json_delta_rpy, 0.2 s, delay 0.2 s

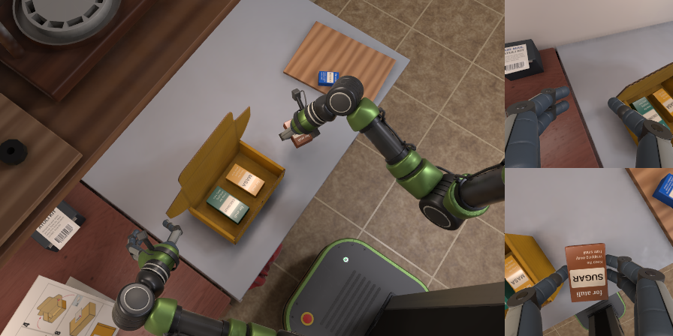R 507 -224 870, 19 -10 -98, -43 -90 1, 46, tips 0 -34 145, 12 29 147, -12 29 147. L 636 229 927, 64 -35 -69, -47 -88 0, 55, tips 0 37 145, 12 -36 147, -12 -36 146. Base. Camera 330 244 1994, 18 -26 -95, -81 -59 0

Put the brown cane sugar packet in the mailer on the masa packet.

{"right": {"position": {"x": 11.8, "y": 54.9, "z": -0.2}, "rotation": {"roll": 0.0, "pitch": 0.3, "yaw": 8.1}, "grip": 0.25}}
